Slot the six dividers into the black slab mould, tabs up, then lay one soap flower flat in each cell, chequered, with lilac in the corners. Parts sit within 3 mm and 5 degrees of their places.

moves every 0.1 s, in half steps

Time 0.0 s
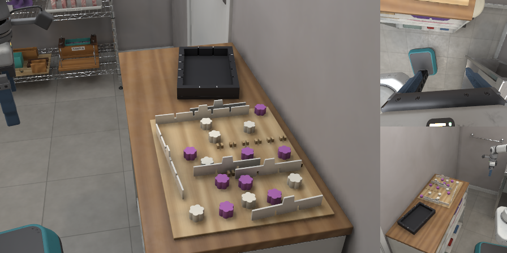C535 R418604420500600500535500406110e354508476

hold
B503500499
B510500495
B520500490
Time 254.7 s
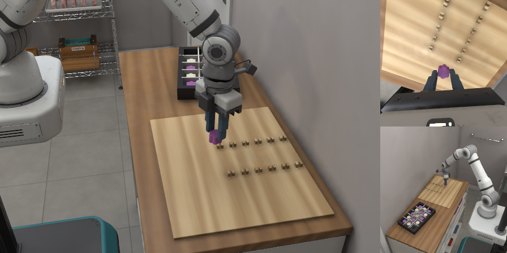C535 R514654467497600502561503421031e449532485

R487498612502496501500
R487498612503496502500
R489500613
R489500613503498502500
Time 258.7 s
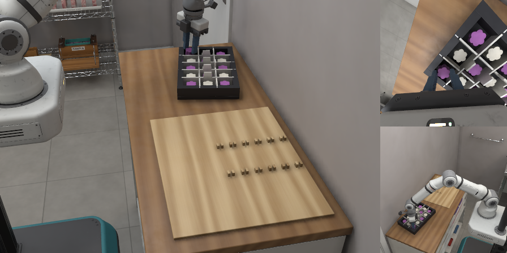C535 R500667610491599508569512429031e448551559

R508504491
R507504492492498493500
R502506497486498485500
R500508500487500486500
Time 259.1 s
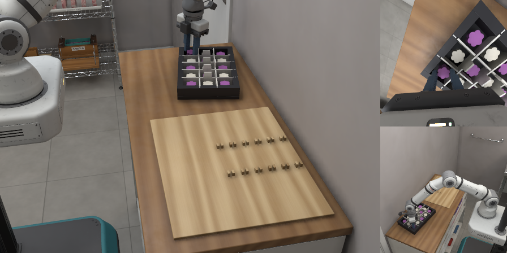C535 R501668609494600505570508429031e447551560

R498508499492500493500
R497506501497500498500
hold
R500500500
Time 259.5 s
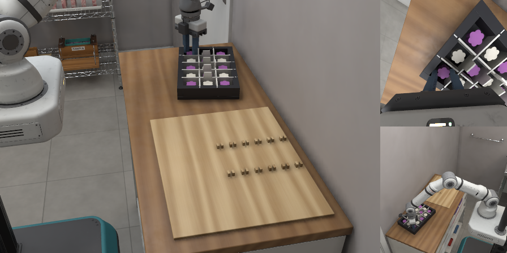C535 R500670609500600500570500429031e446552561

hold
R500500500500500500510
R500500500500500500503
hold
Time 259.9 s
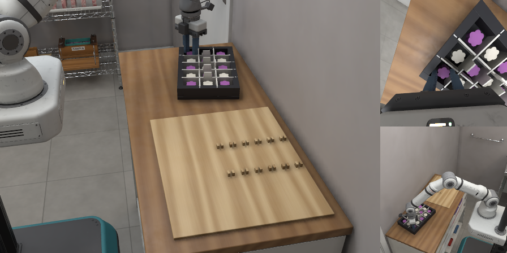C535 R500670609500600500570500429033e447552561

R500498500
R500496500
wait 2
R498496499500500500495
hold
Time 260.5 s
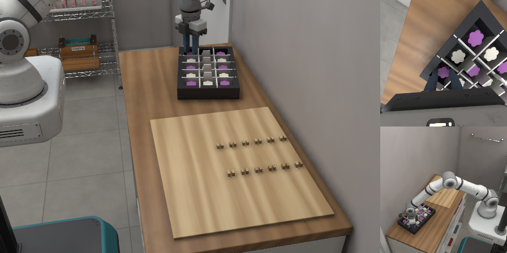C535 R501670609500600500570500429029e446552561

hold
R500490500
R500478500
R500464500
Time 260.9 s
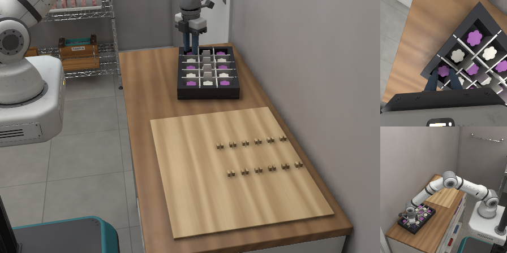C535 R500667609500600500570500429028e446551561

R500458500
R500468500
hold
hold
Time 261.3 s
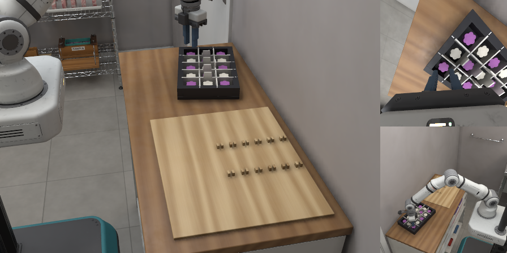C535 R500661609500600500570500429028e444547559

hold
hold
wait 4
R500496500500500500540
R501488498500502500540
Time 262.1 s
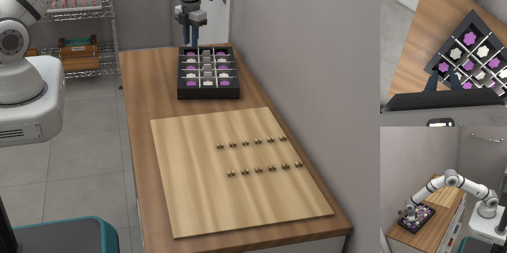C535 R501661609500600500570500429029e444547559

R506468490500506500540
R516448477500512500540
R534438457500516500540
R548436440500520500539
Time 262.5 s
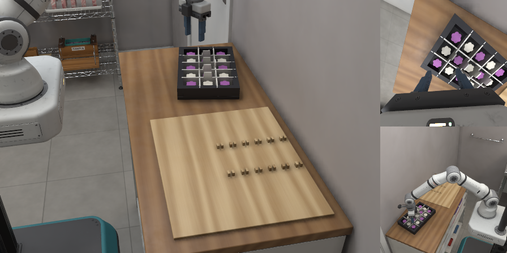C535 R505651603500600500563500423064e444543555

R559440428500522500500
R558446425500522500500
R551456435500520500500
R540466449498514499500
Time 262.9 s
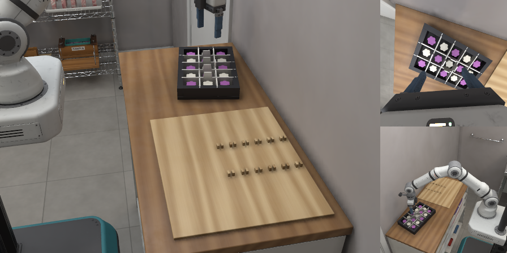C535 R516640588499600500551501414090e446539545

R525478468498508499500
R512488484
R504496493500502500500
hold
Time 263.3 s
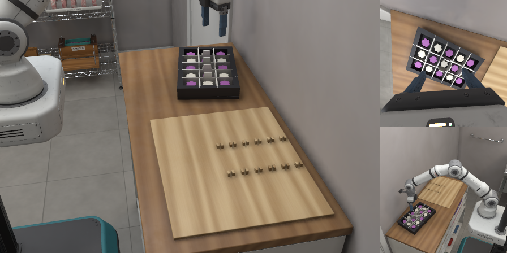C535 R519638585500600500549500413090e447538543

hold
hold
hold
hold
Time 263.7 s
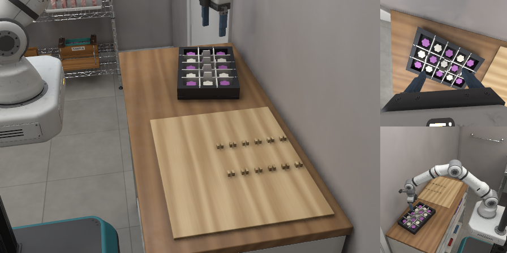C535 R519638585500600500549500413090e447538543

hold
hold
hold
hold
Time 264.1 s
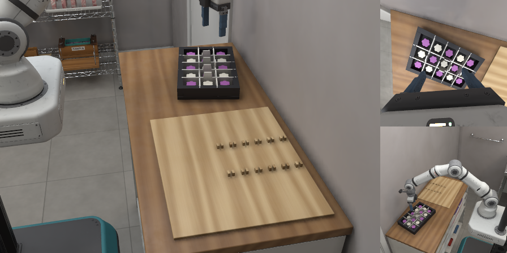C535 R519638585500600500549500413090e447538543

done
